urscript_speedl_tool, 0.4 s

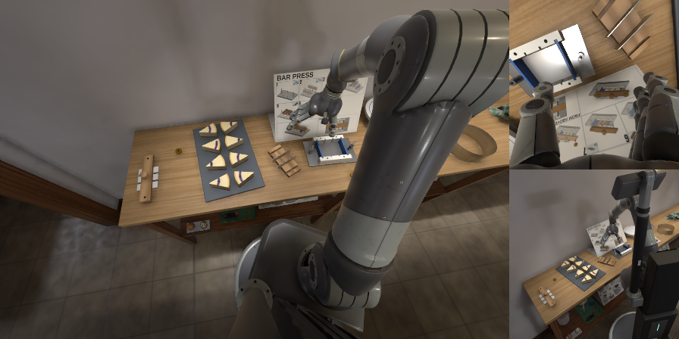R 246 618 535, -8 100 3, -96 -9 27, 151, tips 0 -88 178, 30 94 177, 0 86 180, -30 92 178. Base. Camera 755, 0 88 47, 100 0 0

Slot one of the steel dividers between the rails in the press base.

speedl(in_tool([0.035, 0.035, 0.004, 0.00, -0.02, 0.26]), a=5)
rq_move(26)
set_thumb([0.000, 0.029, -0.003])
set_index([0.000, -0.033, 0.000])
set_middle([0.000, -0.030, -0.002])
set_ring([0.000, -0.032, 0.000])
set_base([0.000, 0.000, 0.000])
